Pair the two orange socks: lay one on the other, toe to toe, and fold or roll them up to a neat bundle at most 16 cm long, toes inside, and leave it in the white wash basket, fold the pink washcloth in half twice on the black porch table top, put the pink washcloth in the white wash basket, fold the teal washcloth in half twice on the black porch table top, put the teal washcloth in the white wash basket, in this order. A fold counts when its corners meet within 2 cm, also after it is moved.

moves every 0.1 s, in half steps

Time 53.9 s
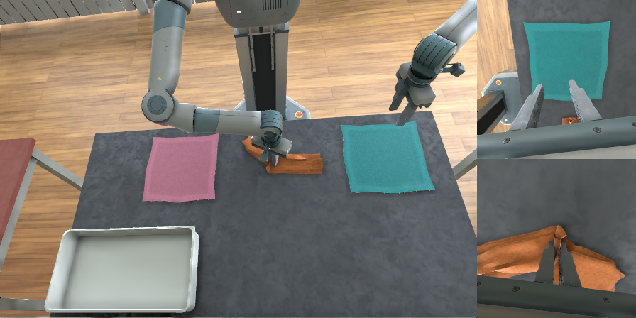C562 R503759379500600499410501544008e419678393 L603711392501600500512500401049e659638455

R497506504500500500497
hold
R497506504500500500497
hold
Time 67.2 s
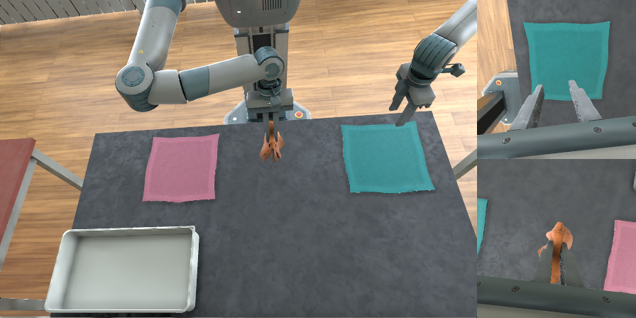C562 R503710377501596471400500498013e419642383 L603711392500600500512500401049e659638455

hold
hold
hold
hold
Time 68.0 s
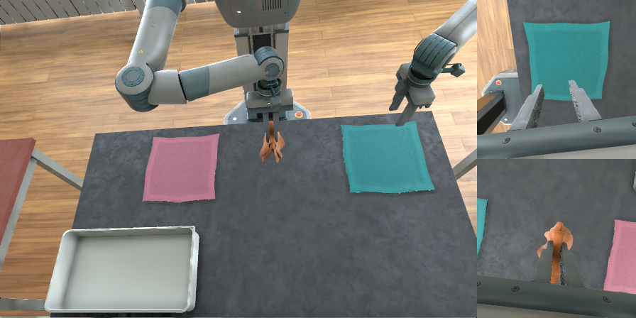C562 R503710377501596471400500498013e419642383 L603711392500600500512500401049e659638455

hold
B500497500
B501490500
B503480500
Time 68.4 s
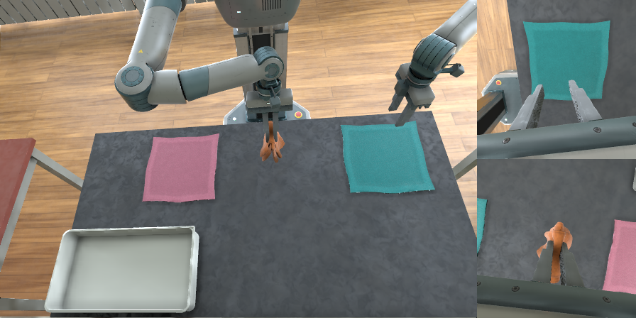C562 R502710377500596471400500498013e417642383 L602711392500600500512500401049e657638455

B505470501
R490498500 B506460501
B506452501
B507445500
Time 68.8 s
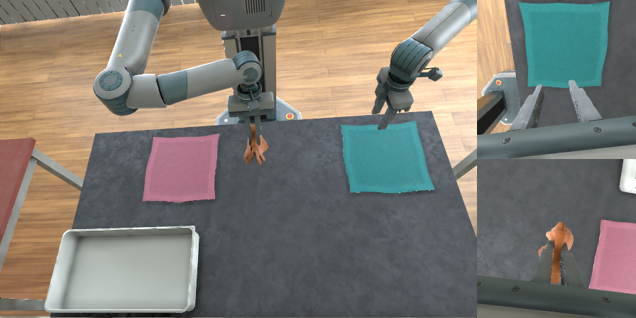C562 R487710374501596471400500498013e402642380 L586711390500600500512500401049e642638453

B508440501
B509435501
B509432501
B510430501
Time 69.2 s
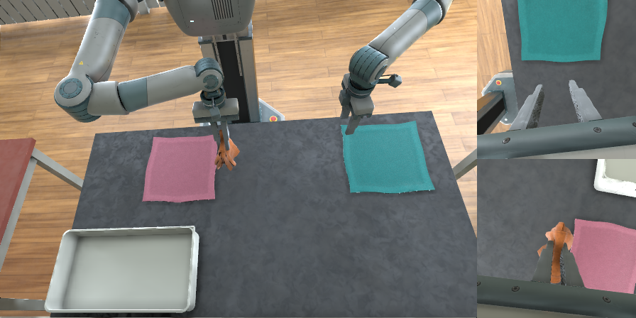C562 R461710370501596471400500498013e376642376 L560711386500600500512500401049e616638450

B510429501
B510429501
B509431501
B509434501
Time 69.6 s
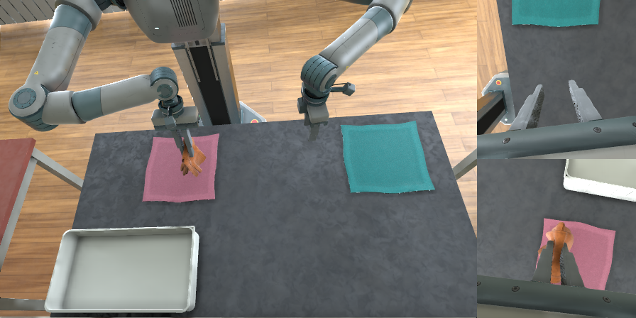C562 R435710366501596471400500497013e347642372 L534711383501600500513500401049e587638446

B508439500
B507445500
B506453501
B506461501
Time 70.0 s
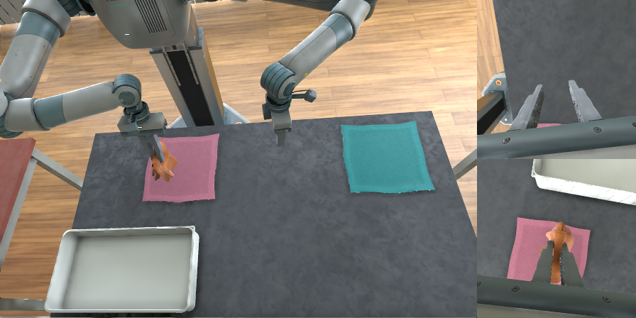C562 R408710363501596471400500497013e324642368 L507710379501600500513500401049e563638443

B505469500
B503478500
B501489500
hold
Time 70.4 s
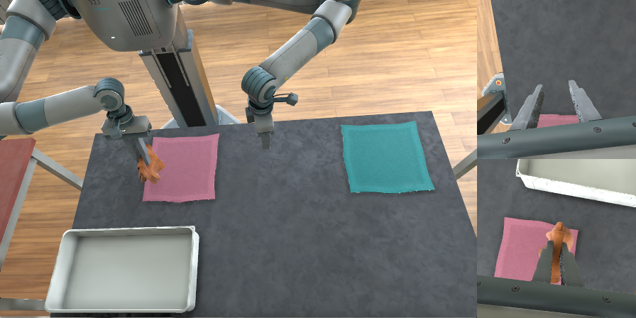C562 R398710361501596471400501497013e314642366 L497710377501600500513500401049e553638441

hold
hold
hold
hold
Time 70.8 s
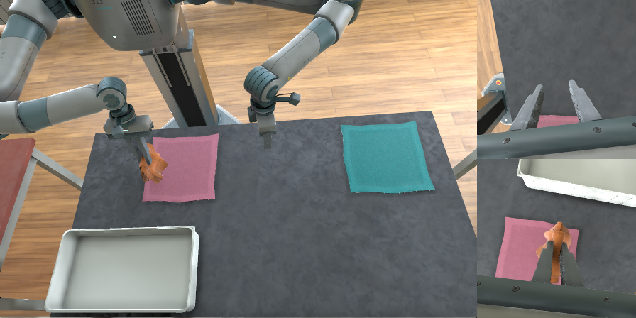C562 R400710361501596471400500497013e315642367 L499711378500600500513500401049e554638441

hold
hold
hold
hold
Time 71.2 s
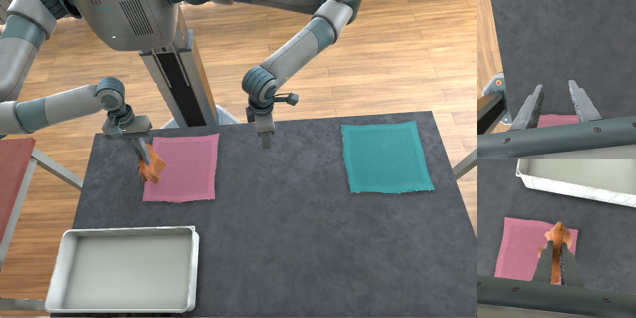C562 R399710361501596471400500497013e314642367 L498711377501600500513500401049e554638441

hold
hold
hold
R467496468
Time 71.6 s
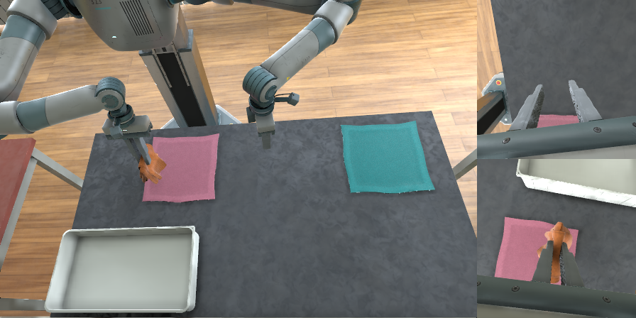C562 R399710361501596471400500497013e314642367 L498711377500600500513500401049e554638441

R440492433
R415490403
R408490395
R406490393498502500500
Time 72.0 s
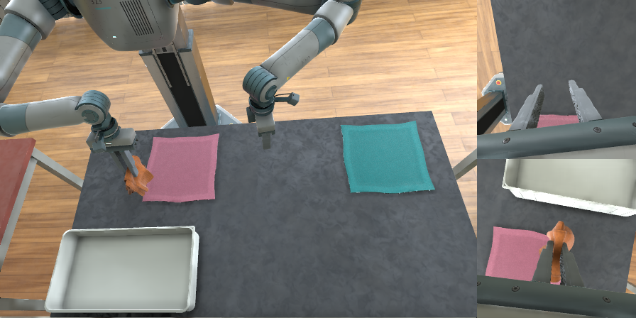C562 R388709348501596471400500497013e302641369 L498711377500600500513500401049e554638441

R408488393
R408488393e438484522
R408488393e444484521
R406490395e450486520
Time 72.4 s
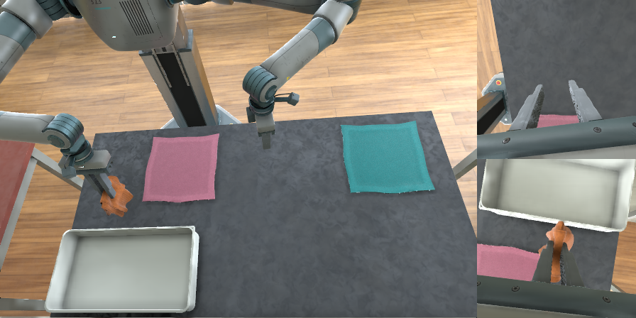C562 R373708330501596471400500498013e291638373 L498711377500600500513500401049e554638441

R408490395
R408490395498502500500
R408488393
R408488393
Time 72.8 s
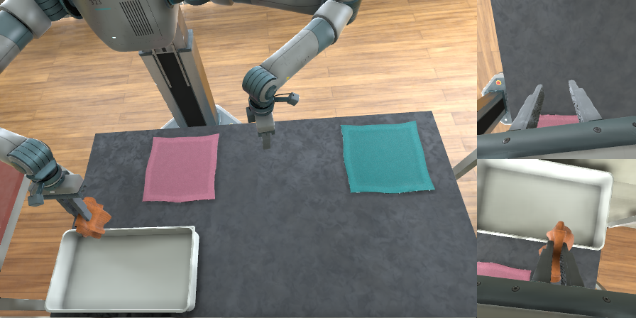C562 R358707312501596471400500498013e284637376 L498711377501600500513500401049e554638441

R408488393
R408490395
R410494396
R418518405498502502500
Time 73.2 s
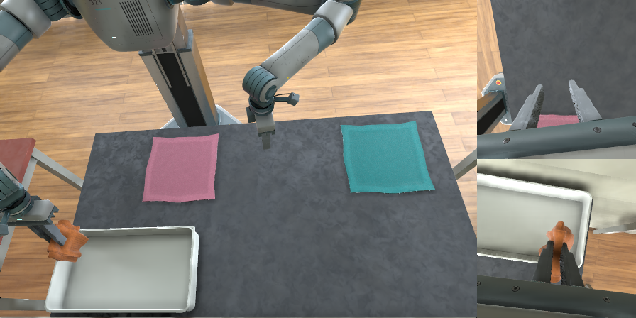C562 R343705294501596471400500498013e284637376 L498711377501600500513500401049e554638441

R431546417
R451582439497502504500
R470606459
R488620474499500506500
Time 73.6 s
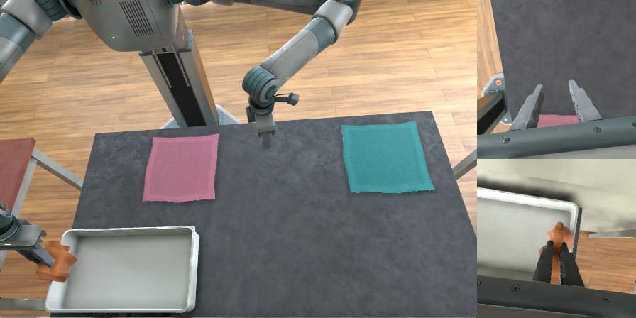C562 R334716282499596471400499499013e289643374 L498711377501600500513500401049e554638441

R501622482499500508500
R522612489498500514500
R541596495499500520500
R559578500498500524500
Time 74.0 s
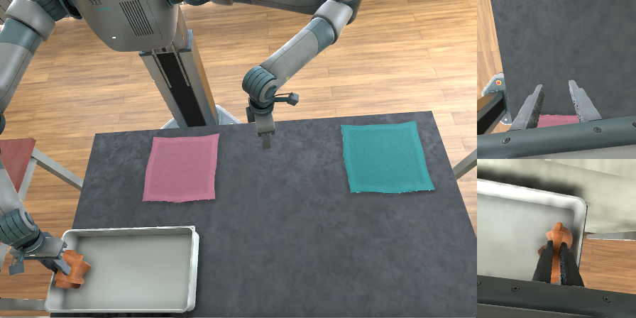C562 R335733279495595471400494499013e299653372 L498711377501600500513500401049e554638442

R569566501497500528500
R572558504497500530500
R570554504499500530500
R562550504499500528500
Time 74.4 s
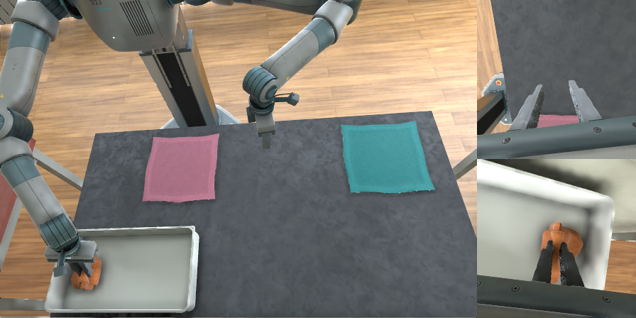C562 R348746279478593470403477499013e318658369 L498711377501600500513500401049e554638441

R554544503500500524500
R536532504499500518500
hold
hold
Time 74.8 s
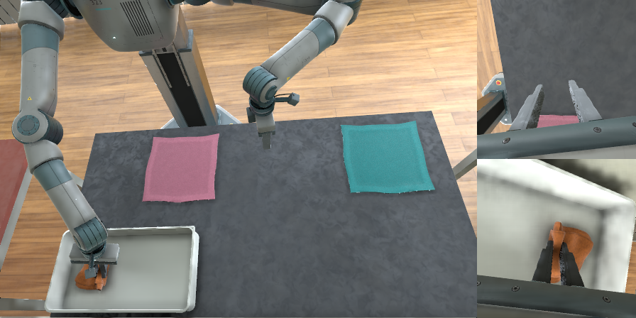C562 R355753279467590470406466499013e336663369 L498711377500600500513500401049e554638441

hold
hold
hold
hold
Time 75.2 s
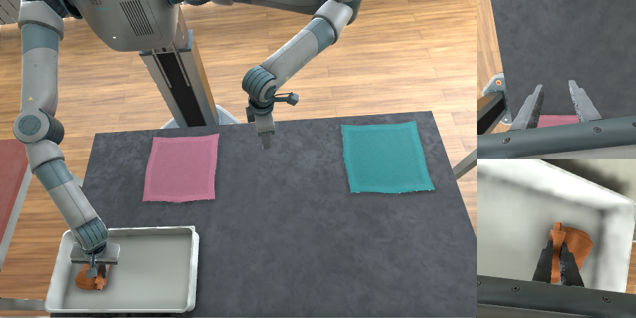C562 R355753279467590470406465499013e337663369 L498711377501600500513500401049e554638441

hold
R499496506
hold
hold
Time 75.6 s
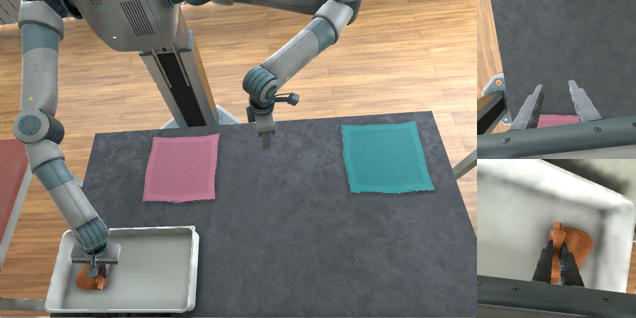C562 R355753279467590470406465499013e336663369 L498711377500600500513500401049e554638441

hold
hold
hold
R497496504500500500535
hold
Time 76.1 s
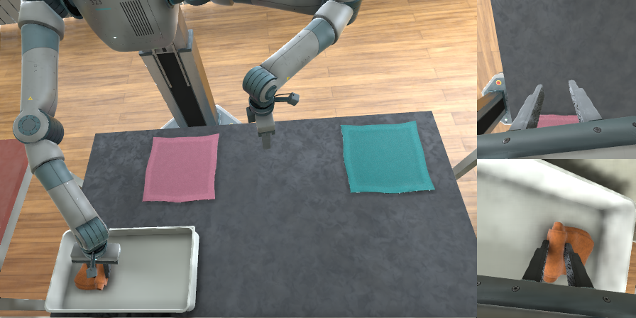C562 R355753279467590470406465499030e336663369 L498711377500600500513500401049e554638441

hold
hold
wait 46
R497492504 L494498499
R497466504 L474502486
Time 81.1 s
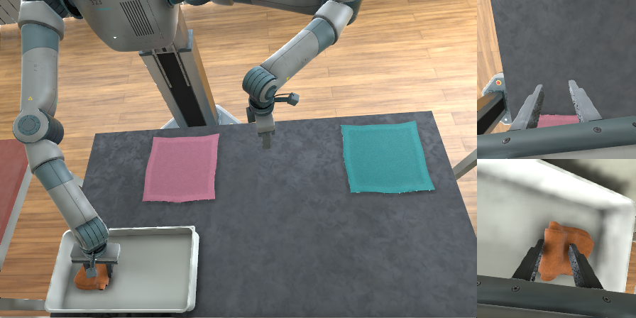C562 R355752279467590470406465499048e336663369 L498711377500600500513500401049e554638441

R497436504 L452506470500502500500
R497414508500498500500 L432510456500504500500
R498410512502492498500 L421512448
R499420520506480499500 L414516443500504500500
